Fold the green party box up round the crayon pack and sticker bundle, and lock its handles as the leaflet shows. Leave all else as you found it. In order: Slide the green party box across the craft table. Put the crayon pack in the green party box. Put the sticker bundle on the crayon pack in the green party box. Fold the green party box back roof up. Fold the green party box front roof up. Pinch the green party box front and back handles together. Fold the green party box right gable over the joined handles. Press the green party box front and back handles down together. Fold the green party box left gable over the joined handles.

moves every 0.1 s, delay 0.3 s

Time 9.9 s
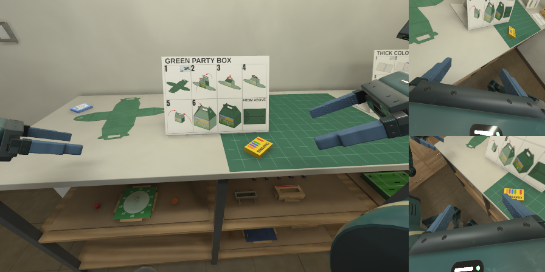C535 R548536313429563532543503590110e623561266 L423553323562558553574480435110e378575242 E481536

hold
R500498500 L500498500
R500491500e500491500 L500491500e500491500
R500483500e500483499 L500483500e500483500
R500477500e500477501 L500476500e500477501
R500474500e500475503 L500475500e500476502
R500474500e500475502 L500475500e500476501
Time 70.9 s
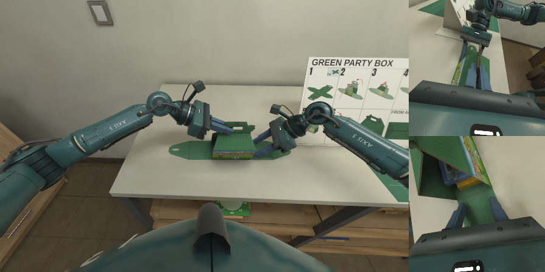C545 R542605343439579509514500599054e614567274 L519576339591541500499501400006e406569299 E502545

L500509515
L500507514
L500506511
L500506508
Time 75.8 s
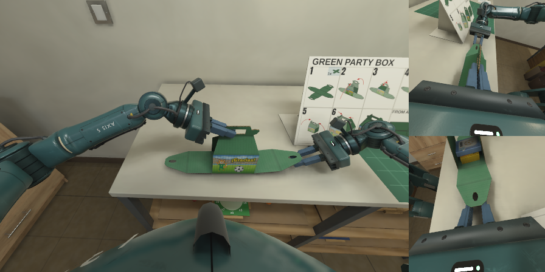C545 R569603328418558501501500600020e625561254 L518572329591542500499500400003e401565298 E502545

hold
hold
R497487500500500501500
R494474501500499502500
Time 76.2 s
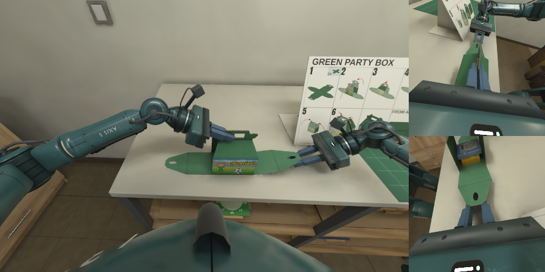C545 R569603328418557501501500600020e625561254 L518575329591542500499501400003e401567297 E502545

R489467501500499505500
R485466501500499508500
R481467500500499510500
R477468501500500510500
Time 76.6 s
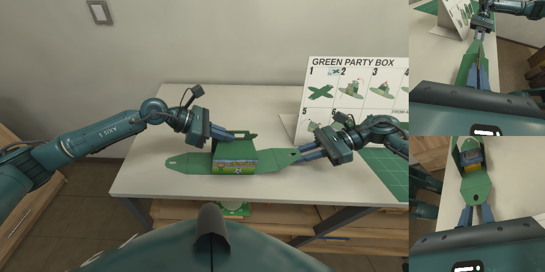C545 R567596328417556500500500600020e626560254 L518575329591542500500500400003e401567297 E502545

R473472500500500510500 L500501501
R470475500500500510500 L500502501
R468480500500500509500 L500502500
R467484500500500509500 L500502500
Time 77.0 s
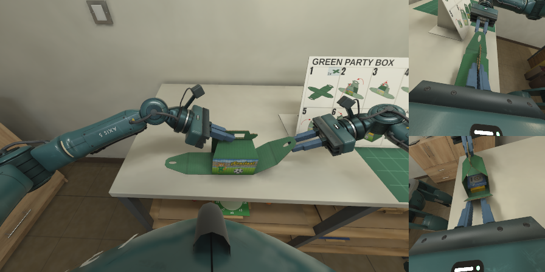C545 R559583328410544500500500600020e625559255 L518575329591542500500500400003e401567297 E502545

R468488500500500509500
R472493500500500508500
R483497500 L500501500
R494499500500500502500
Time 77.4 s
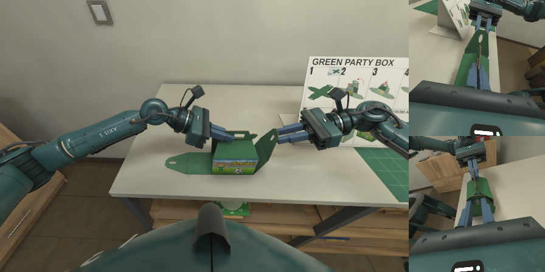C545 R545575328405531499499500600020e623562258 L518576329591542500500501400003e401568297 E502545

hold
hold
hold
R494500500
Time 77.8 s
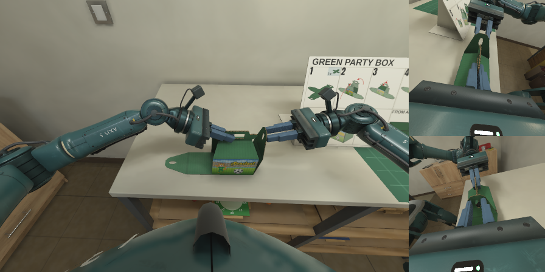C545 R539573328403526499499500600020e621566260 L518576329591542500500500400003e401568297 E502545

R488500500
R485500500
R485501500
R485502500
R487504500
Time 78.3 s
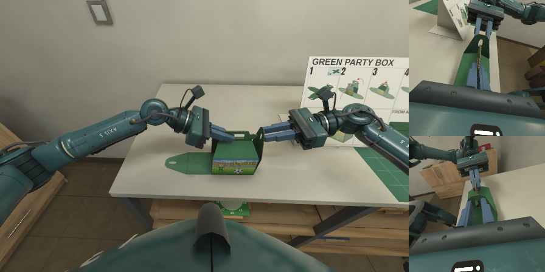C545 R537573328403526500500500600020e621566261 L518576329591542500499500400003e401568297 E502545

R492503500
hold
hold
R511497500 L500501500500500501515
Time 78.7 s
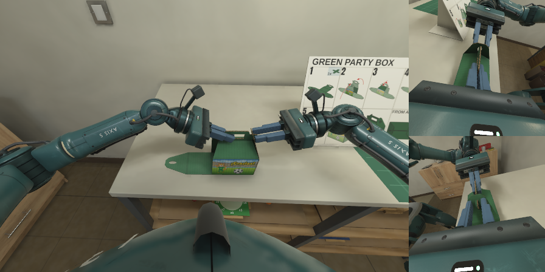C545 R531574328403526500500500600020e619568263 L518576329591542500500500400003e401568297 E502545

R521493500500500498500 L500500500
R521489500500500492500
R513486500500500487500 L498498500
R504485500500500483500 L487494500
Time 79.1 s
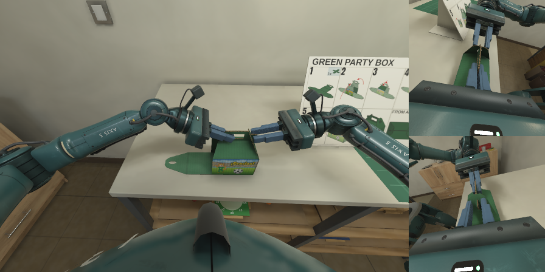C545 R531574328403526499499500600020e619568262 L518576329591542500500500400005e401568296 E502545

R500486500500500482500 L474488500
R496489499500500482500 L465485500
R492492500500500482503 L461485500
R488494500500500482500e492484524 L457491500500500501500
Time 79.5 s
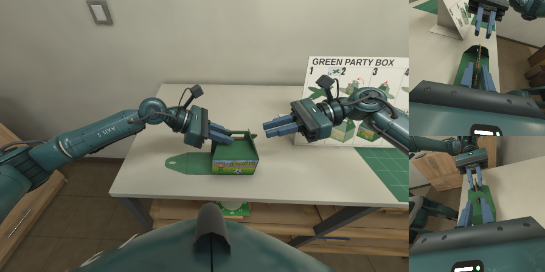C545 R537568328409542500500500600020e622560264 L516575329591542500500500400018e400567296 E502545

R486495500500500482500 L454500500500500502500
R484496500500500482500 L453512500499500504500
R482498500500500483503 L454521499499501505500
R480502500500500483500 L454526500500501506500
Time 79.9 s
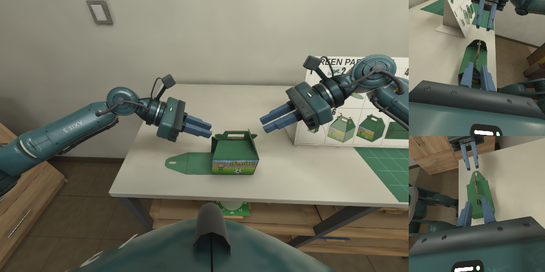C545 R534565328423564500500500600023e620554272 L500569329590543500500501400018e388563288 E502545

R479507500500500483500 L453527500500500506503
R479514500500500487500 L454527500500500506500
R482520500500500493500 L456528500500500506500
R485523500500500497500 L461534500500500505500
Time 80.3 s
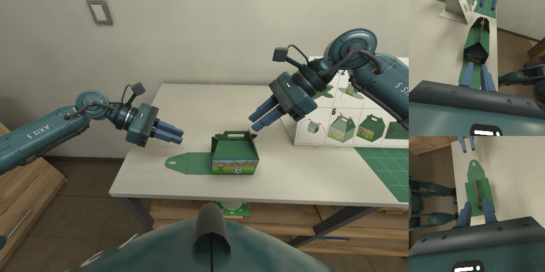C545 R527564328442581500500500600026e612549285 L480577329587549500500500400018e378561277 E502545

R488521500 L470539499500500504500
R493513500 L483538499
L494532500
L500519500
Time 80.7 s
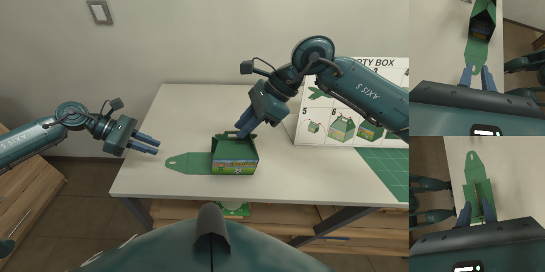C545 R519571328453588500499500600026e605549292 L461589329583556500500500400021e372558267 E502545

hold
L500500501
hold
R500500500500500500474
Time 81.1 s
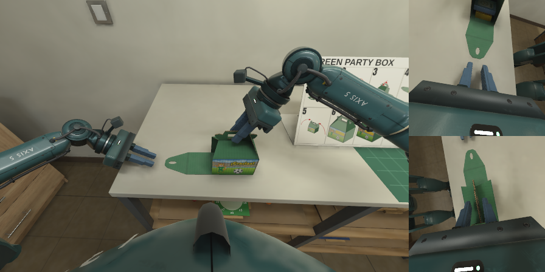C545 R517575328453588500499500600026e604550292 L457602329582557500500500400021e372561265 E502545

hold
hold
hold
hold
hold
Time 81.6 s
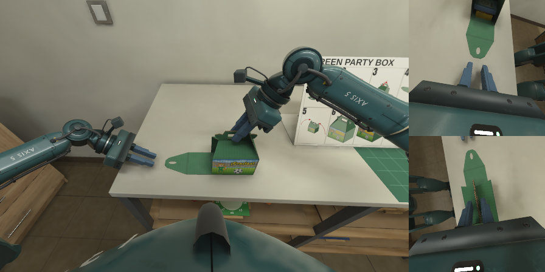C545 R517575328453588500499500600015e604550292 L457603329582557500500500400021e372561265 E502545

R500498500
R500488500
R500477500 L502500500
R500473500 L509500500
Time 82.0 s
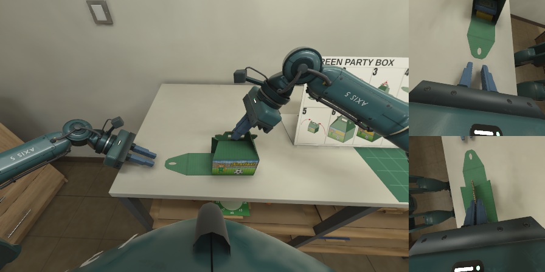C545 R517575328453588500499500600002e604550292 L457602329582557500500500400021e372561265 E502545

R500475500 L517500500
R500485500 L522500501
R500496500 L524500500e507504511
R500509500 L523501500
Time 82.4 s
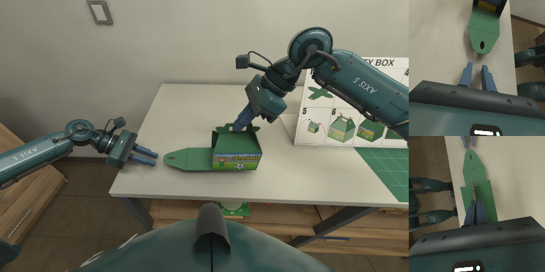C545 R518566328453588500499500600002e603547294 L459602329582557500500500400021e373562265 E502545

R500517500 L519500501500499500500
R500522500 L511500501
R500521500
R499517500
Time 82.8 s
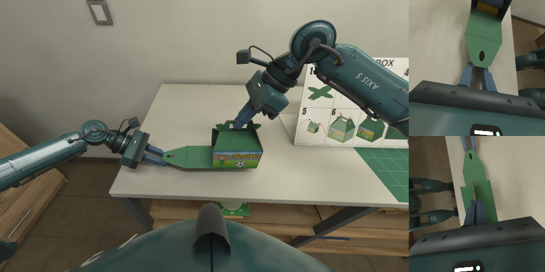C545 R517566328453588500499500600002e603546294 L469603329582557500500500400021e376564270 E502545

R500512500
R500506500
hold
hold
